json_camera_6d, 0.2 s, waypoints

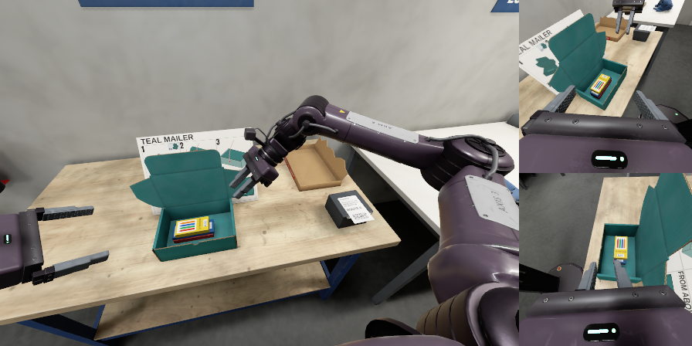R -65 45 544, -69 68 25, -36 -61 70, 32. L -339 121 395, 58 1 82, 63 64 -45, 110. Base. Head -21 41. Camera 633, 0 -75 -66
{"right": {"position": [-0.065, 0.045, 0.544], "rotation": [-0.633, -0.393, -0.667, -0.358, -0.615, 0.703], "gripper": 0.032}, "left": {"position": [-0.339, 0.121, 0.395], "rotation": [0.524, -0.770, -0.364, 0.626, 0.638, -0.448], "gripper": 0.110}, "base": [0.000, 0.000, 0.000], "head": [-0.365, 0.718]}

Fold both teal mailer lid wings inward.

{"right": {"position": [-0.065, 0.045, 0.544], "rotation": [-0.632, -0.394, -0.667, -0.358, -0.615, 0.703], "gripper": 0.032}, "left": {"position": [-0.339, 0.121, 0.395], "rotation": [0.525, -0.770, -0.363, 0.626, 0.638, -0.448], "gripper": 0.110}, "base": [0.012, 0.043, -0.093], "head": [-0.364, 0.720]}
